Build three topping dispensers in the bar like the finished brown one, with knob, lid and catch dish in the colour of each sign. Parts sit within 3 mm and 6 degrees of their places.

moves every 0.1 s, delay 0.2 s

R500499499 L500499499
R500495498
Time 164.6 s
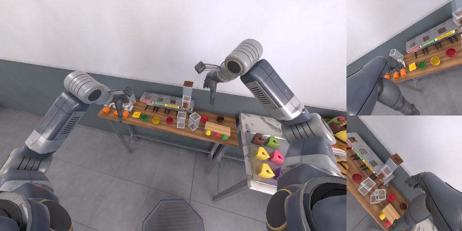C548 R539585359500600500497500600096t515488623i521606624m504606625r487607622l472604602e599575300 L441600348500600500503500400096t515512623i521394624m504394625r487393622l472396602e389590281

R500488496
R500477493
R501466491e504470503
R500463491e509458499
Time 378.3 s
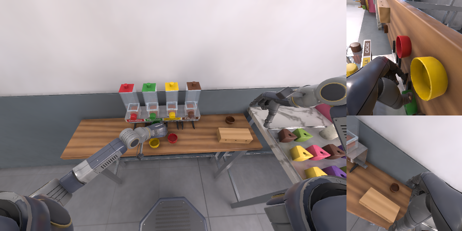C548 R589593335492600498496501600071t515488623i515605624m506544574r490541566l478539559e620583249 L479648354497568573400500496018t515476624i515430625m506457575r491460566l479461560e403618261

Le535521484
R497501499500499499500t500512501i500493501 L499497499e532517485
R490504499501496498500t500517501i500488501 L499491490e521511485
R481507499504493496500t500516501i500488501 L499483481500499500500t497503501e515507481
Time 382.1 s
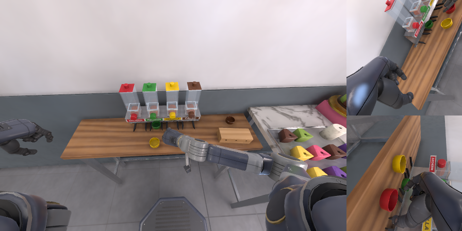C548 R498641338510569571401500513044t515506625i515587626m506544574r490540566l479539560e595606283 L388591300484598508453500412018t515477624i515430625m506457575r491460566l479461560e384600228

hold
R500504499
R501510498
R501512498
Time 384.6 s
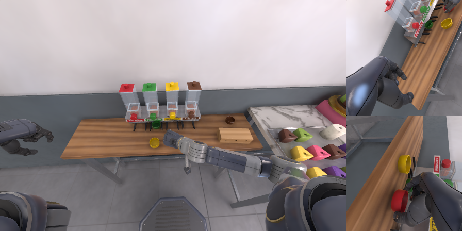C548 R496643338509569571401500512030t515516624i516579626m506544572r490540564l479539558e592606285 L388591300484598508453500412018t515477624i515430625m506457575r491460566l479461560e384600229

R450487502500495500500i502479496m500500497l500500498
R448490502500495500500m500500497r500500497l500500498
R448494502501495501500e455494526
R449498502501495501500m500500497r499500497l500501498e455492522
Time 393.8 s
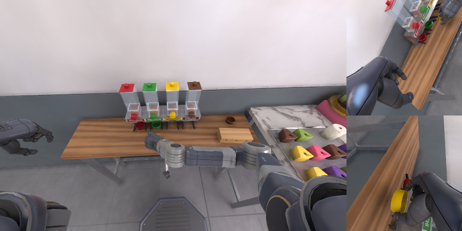C548 R479639334507569572400500509032t515514624i515578625m506544569r490540561l479539555e582604296 L388591299484598508453500412018t515477624i515430625m506457575r491460566l479461560e384600228

R537498518500494500500m500500497r500501497l500501498
R528505517500495500500
R519511514499496500500m500500497l500501498
R510514510
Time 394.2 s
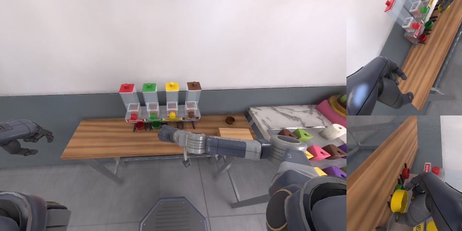C548 R495636342500569572400500500032t515514624i515578625m506544565r490541558l479540553e598592293 L388591299484598508453500412018t515477624i515430625m506457575r491460566l479461560e384600228

R503513507m500501498r499501499l500501499
R500508503
hold
R501500498r500502499
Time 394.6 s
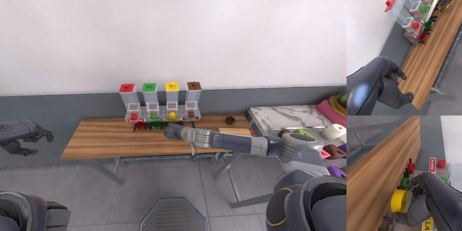C548 R498642346498570571400500497032t515514624i515578625m506545563r490541556l478541551e599591292 L388591299484598508453500411018t515477624i515430625m506457575r491460566l479461560e384600228

hold
R501500499
R500505502
R500510505499499501500
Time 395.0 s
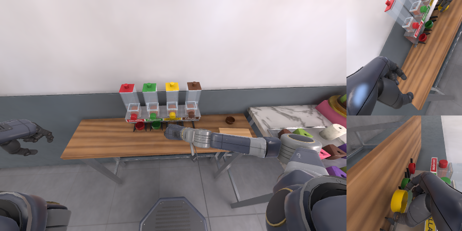C548 R498643346498570571400500497032t515514624i515578625m506545562r490543556l478541551e599591292 L388591299484598508453500411018t515477624i515430625m506457575r491460566l479461560e384600228

R501512506
R501510507
R500506508
R500502509
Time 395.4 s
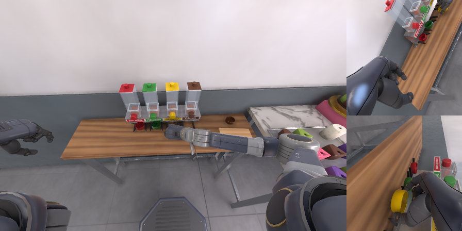C548 R498647348497571571400499497032t515514624i515578625m506545562r490543556l478541551e598592293 L388591299484598508453500411018t515477624i515430625m506457575r491460566l479461560e384600228

R500500508
R501500506t500516498i501484498
R501500503501500500500t500505500i500495500
R501501500502500500500t500499500i500501500
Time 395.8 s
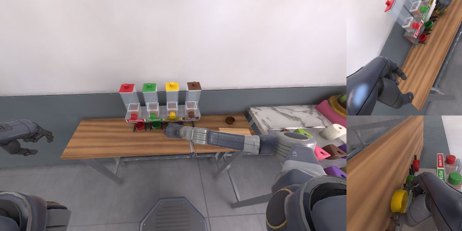C548 R498648352497571571400499497032t515514624i515578625m506545562r490543556l478541551e597590295 L388591299484598508453500411018t515477624i515430625m506457575r491460566l479461560e384600228

R501500499t500498500i500502500
Rt500497500i500503500
R501498499498500499500t500496500i500504500
R501498497495500499500t500495500i500505500m500499505r500498504l500500503
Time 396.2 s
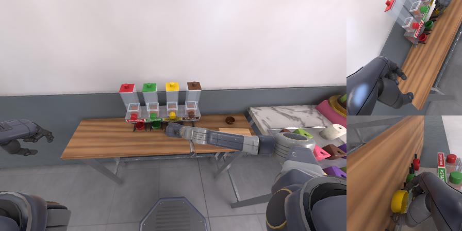C548 R498648353497569572400500497036t514512624i515581626m506545562r490543556l478541551e597592294 L388591299484598508453500411018t515477624i515430625m506457575r491460566l479461560e384600228

R499498492490499500500t501496500m500498507l500499503
R497498488485499500500m500499509r500498507l501498506
R493497486483500499500m500500506r500500504l500499503
R490497485484501499500m500500504r500500504l500500503
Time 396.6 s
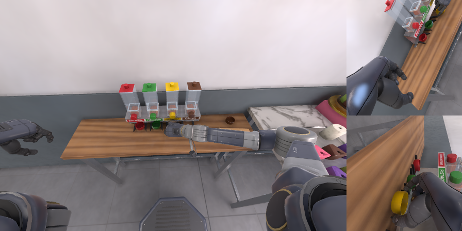C548 R498648350497577564400500496042t515507624i515586626m506543568r490541559l478541554e595580302 L388591299484598508453500411018t515477624i515430625m506457575r491460566l479461560e384600228

R486498486488500499500m500500502l500500502
R483498489492500500500r500500502
R484499494m500500501r500500502e484494510
R488500500501500500500l501500501e489505505
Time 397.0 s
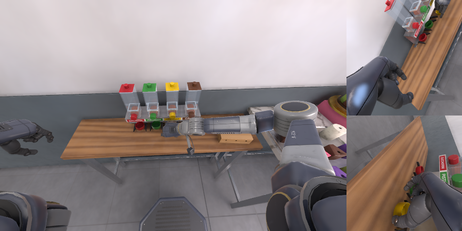C548 R493648344498589546400500496043t515506624i515586626m506543573r490541564l478540558e587568310 L388591299484598508453500411018t515477624i515430625m506457575r491460566l479461560e384600228

R493501506508500500500r500499501e498522497
R498502510513500501500e506535489
R500501512516500501500l500499501
R500500512517500501500
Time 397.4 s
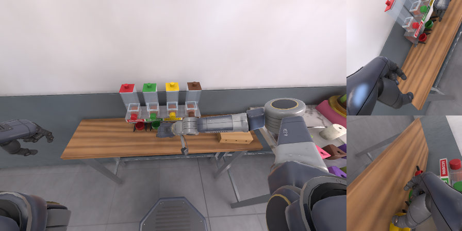C548 R488648346498586551400500496043t515506624i515586626m506543574r490541566l479540559e586576309 L388591299484598508453500411018t515477624i515430625m506457575r491460566l479461560e384600228

R500500511515500501500
R501501510512500501500
R501501508508500501500
R501500505505500500500
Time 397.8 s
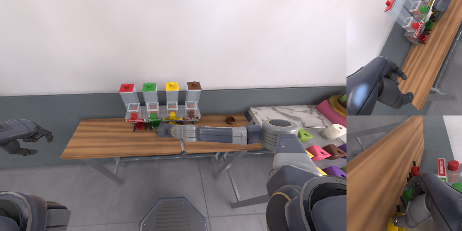C548 R487648352498572569400500496043t515506624i515586626m506543574r490540566l478539560e588590302 L388590299484598508453500412018t515477624i515430625m506457575r491460566l479461560e384600228

hold
R501500500501500500500t499501500
hold
hold
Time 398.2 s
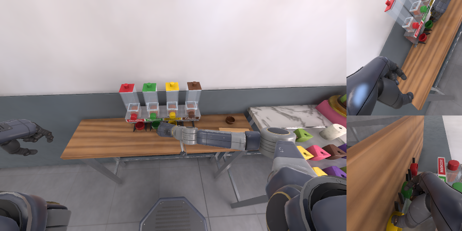C548 R487648354498568573400500496043t516506624i515586626m506543574r490540566l478539560e588593300 L388591299484598508453500411018t515477624i515430625m506457575r491460566l479461560e384600228

hold
Rt498501500
hold
hold
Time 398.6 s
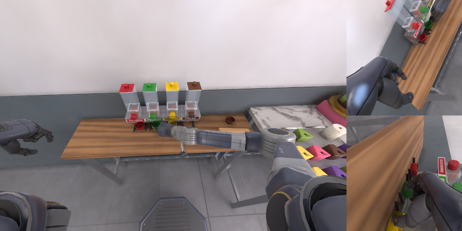C548 R488648354498568574400500497043t516507624i515586626m506543574r490540566l478539560e588593300 L388591299484598508453500412018t515477624i515430625m506457575r491460566l479461560e384600228

R501493492
R501485482
R502476471
R503470463t501500500
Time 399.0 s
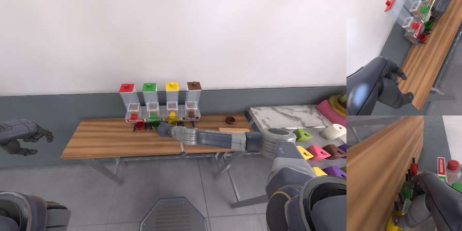C548 R488646352498568574400500496042t514507624i515586626m506543574r490540566l478539560e589593299 L388591299484598508453500411018t515477624i515430625m506457575r491460566l479461560e384600228

R503466460
R502465461
R502467464
R502471467
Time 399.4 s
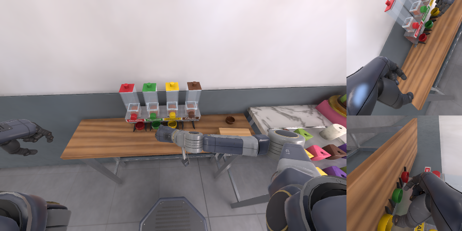C548 R488633336497568574400500496042t515507624i515586626m506543574r490540566l478539560e593592297 L388590299484598508453500412018t515477624i515430625m506457575r491460566l479461560e384600228

R502478475e498495505
R502484483e498495505
R501492491e498497503
hold
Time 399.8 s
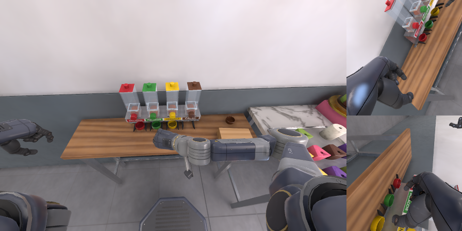C548 R489622324497568574400500496042t515507624i515586626m506543574r490540566l478539560e593590299 L388591300484598508453500411018t515477624i515430625m506457575r491460566l479461560e384600229

hold
R501500499
hold
hold
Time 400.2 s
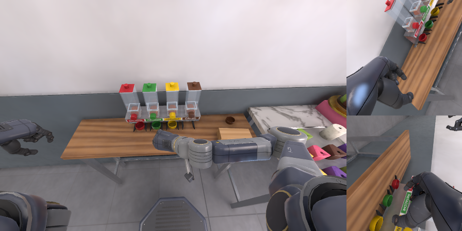C548 R489621323497568574400500496042t515507624i515586626m506543574r490540566l478539560e592590299 L388591299484598508453500411018t515477624i515430625m506457575r491460566l479461560e384600228

hold
hold
hold
hold
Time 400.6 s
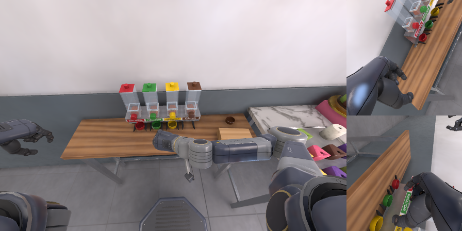C548 R489621323497568574400500496042t515507624i515586626m506543574r490540566l478539560e592590299 L388591299484598508453500411018t515477624i515430625m506457575r491460566l479461560e384600228

hold
hold
hold
hold
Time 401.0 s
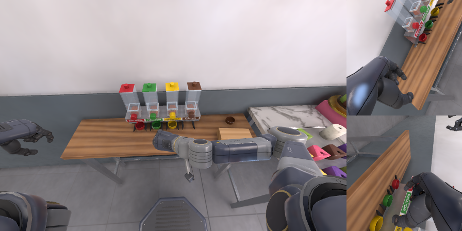C548 R489621323497568574400500496042t515507624i515586626m506543574r490540566l478539560e592590299 L388591299484598508453500411018t515477624i515430625m506457575r491460566l479461560e384600228

done
